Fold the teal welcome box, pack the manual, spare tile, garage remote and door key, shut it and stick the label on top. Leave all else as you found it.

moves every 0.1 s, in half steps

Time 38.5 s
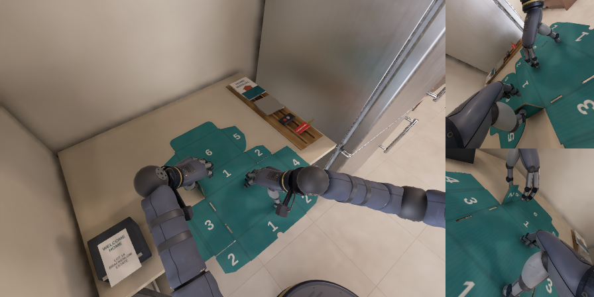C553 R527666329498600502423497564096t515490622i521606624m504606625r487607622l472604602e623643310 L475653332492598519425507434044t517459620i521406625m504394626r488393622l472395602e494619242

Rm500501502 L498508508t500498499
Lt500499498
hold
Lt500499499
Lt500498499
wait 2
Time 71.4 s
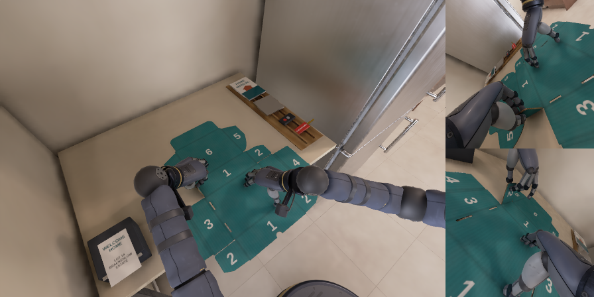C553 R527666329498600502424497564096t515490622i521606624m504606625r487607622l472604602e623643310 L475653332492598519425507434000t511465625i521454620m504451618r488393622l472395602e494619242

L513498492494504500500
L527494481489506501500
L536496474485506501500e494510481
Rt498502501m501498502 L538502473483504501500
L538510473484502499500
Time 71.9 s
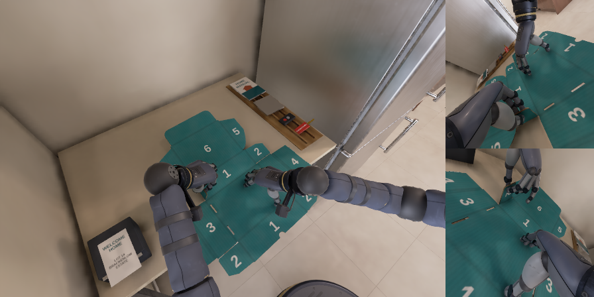C553 R527666329498600502423497564096t512490622i521606624m506603625r487607622l472604602e623643310 L482652326491599510423499437000t507465624i521453620m504452618r488393622l472395602e493621239

L538518474485500499500
Rt502503501m499502501 L537528476484498499500
Rt503502500 L535540478482498498500
Rm498503501 L530550480481496500500
Rt504502501 L522556484482496498500i499506496
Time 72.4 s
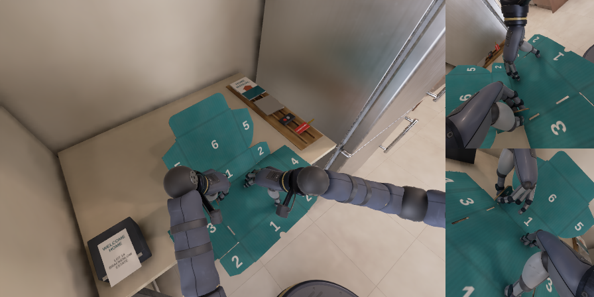C553 R527666329498600502423497564096t512491622i521606624m505605625r487607622l472604602e623643310 L491657319488599497425489435000t505466624i521453620m504453617r488393622l472395602e495625236

L511558491482496496500i499508495
Rt505501501m497502501 L503560497485496495500t504479493i499511493
Rm497503501 L497556503487498494500m500501500
Rt506500500 L492550506488500492500t501480493
L492534506i501512493
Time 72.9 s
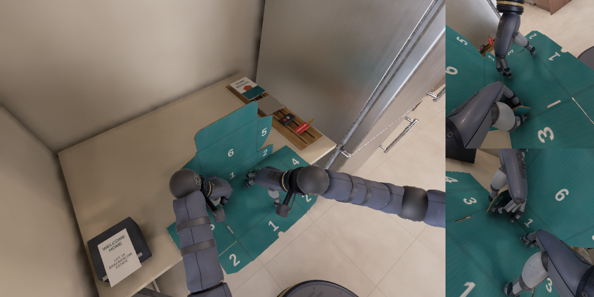C553 R527666329499600502423498564096t515493623i521606624m504607625r487607622l472604602e623643311 L492664318492599487426486434000t507466624i519453619m504453617r488394622l472395602e497626238

Rt505499500 Li501505498
Li501508496r499499500l499500500
L492532504i501509496r499498500
Rt505499500m499500501 Li501510495r499497500l498501501
Ll498500500
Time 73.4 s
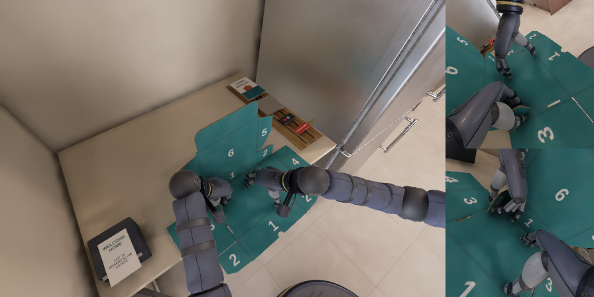C553 R527666329499600502423498563096t515493623i521606624m504608625r487607622l472604602e623643311 L492664318492599488426487434000t507466624i520452620m504453617r488394622l472396603e497626238

Rm499499501 Li499511494r499496500
Rt506499500
hold
Rm499499501
Rt506499500
hold
Rm499498501
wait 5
Rt505499500m499497501
hold
hold
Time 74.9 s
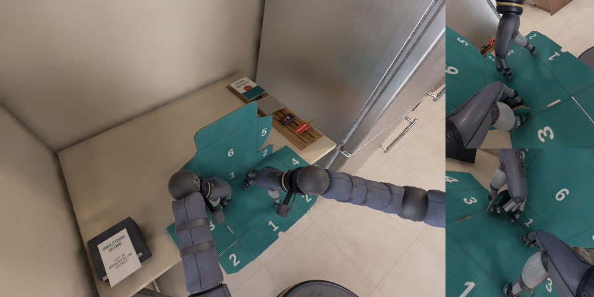C553 R527666329499600502423498563096t515492623i521606624m504607625r487607622l472604602e623643311 L492664318492599489426487434000t508466624i522453620m504453617r488393623l472397603e497626238

hold
hold
Rm499497502
hold
Rm499496502
hold
Rt504499500
hold
hold
Rm499496502
hold
hold
hold
hold
hold
Rm499495502
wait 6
R507502498498500499500t502506503i500494501m499494501r500497500l500498501 L497534503495498503500
R514476490503500505500t500505502i500491501m500494500r500495500l500497502 L497536503500498506500
R518462483512502514500t499502501r500495500 L498538499504500508500i498504498l500498499
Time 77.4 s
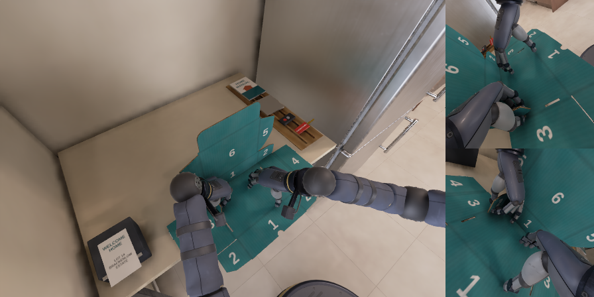C553 R529664328497600503423495563089t516496625i521599625m503601626r488603622l472603603e625644311 L492665319490599492426487434000t507466624i522453620m504453617r488391622l472397603e497628235

R521464475518506523500i500498500m501497499r500495500 L501536496502500507500i498507496r499499500l501497498
R524480464522510524500t499504501i500498501m500499500r500496500l500496502 L501534496498500506500i499510494l501496497
R524490457522512524500t500499500i500501500m500497500 Li500512493
R525494456522512522500m500498500 Li501512493l499500500
R526496454522512522500i500501500e541524457 L500530500489500501500
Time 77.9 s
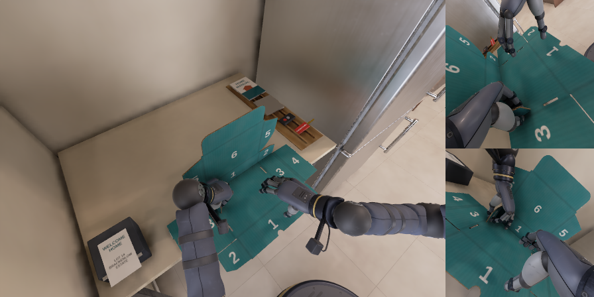C553 R536656317475593527434464565086t515497625i521598625m504598625r488598622l472598606e637651302 L492666318487599498427489433000t506465624i519453619m504452618r488390621l473396602e497630232

R524496453522512522500
R524498453522512522500
R523500455524510523500
R522508459524510525500
R514544471524508523500e542506467
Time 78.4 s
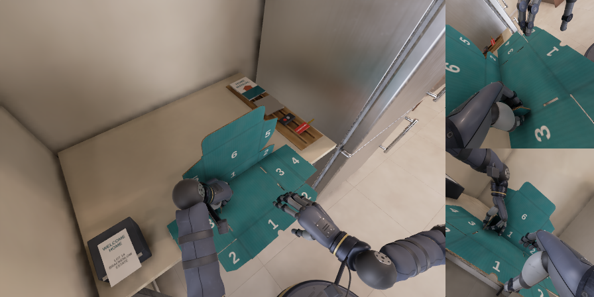C553 R542656304460578549451437560086t515496625i521598626m504598625r488598622l472598606e647656288 L492666318487599498427489432000t506465624i520453619m504452618r488390621l472397603e497630232

R502576486525502521500e533500483
R480554517517500512500
R464506541
R466462539498500499500
R479442525493498496500
